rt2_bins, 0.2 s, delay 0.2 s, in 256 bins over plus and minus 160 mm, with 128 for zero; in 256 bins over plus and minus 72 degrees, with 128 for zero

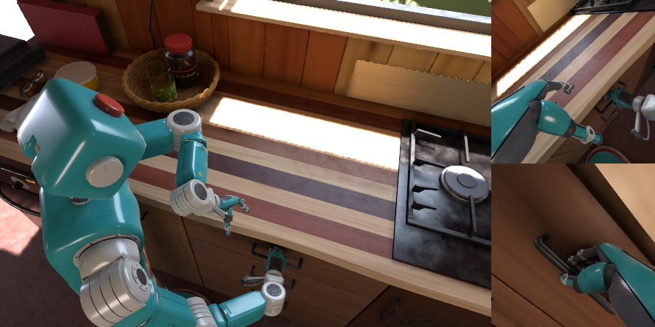R 379 -85 91, 18 48 -86, 62 62 47, 7, tips 9 22 82, 14 39 83, 3 39 83, -9 39 81, -18 41 72. L 297 -47 307, 14 -39 -91, -83 -54 10, 63, tips 10 8 81, 15 -69 82, 5 -70 83, -6 -27 44, -14 -26 39. Camera 160 -384 978, 27 56 -78, 90 -43 0

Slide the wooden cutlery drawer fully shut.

0 128 128 129 128 128 128 187 128 117 130 128 137 128 128 136 128 128 134 128 127 136 128 128 128 128 128 128 128 0 128 128 128 128 128 128 128 128 128 128 128 128 128 128 128
